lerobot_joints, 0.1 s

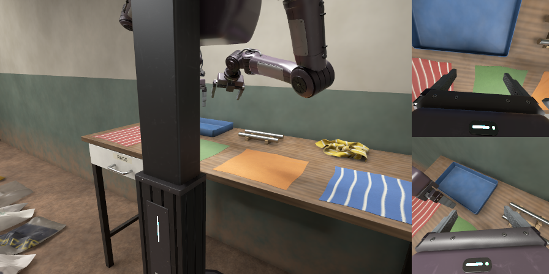R joints 21 12 -58 103 -22 -60 52, 444 147 1067, 48 48 -74, 62 -78 -10, 110. L joints 74 64 -97 103 -70 -11 127, 421 315 1021, 0 0 -100, 0 -100 0, 110. Torso joints 945. Base. Camera -558 -411 1202, 80 53 -28, 56 -83 0
{"right_j1.pos": 21.1, "right_j2.pos": 12.1, "right_j3.pos": -58.0, "right_j4.pos": 102.8, "right_j5.pos": -22.0, "right_j6.pos": -59.9, "right_j7.pos": 52.0, "right_grip.pos": 100, "left_j1.pos": 74.1, "left_j2.pos": 64.4, "left_j3.pos": -97.1, "left_j4.pos": 103.1, "left_j5.pos": -70.4, "left_j6.pos": -11.4, "left_j7.pos": 127.2, "left_grip.pos": 100, "t1.pos": 945.1, "forward.pos": 0.0, "left.pos": 0.0, "turn_left.pos": 0.0}

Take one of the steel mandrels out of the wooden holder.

{"right_j1.pos": 28.3, "right_j2.pos": 15.7, "right_j3.pos": -66.7, "right_j4.pos": 99.2, "right_j5.pos": -27.5, "right_j6.pos": -44.4, "right_j7.pos": 58.2, "right_grip.pos": 100, "left_j1.pos": 74.2, "left_j2.pos": 64.4, "left_j3.pos": -97.1, "left_j4.pos": 103.2, "left_j5.pos": -70.4, "left_j6.pos": -11.4, "left_j7.pos": 127.2, "left_grip.pos": 100, "t1.pos": 945.0, "forward.pos": 0.1, "left.pos": 0.0, "turn_left.pos": 0.0}
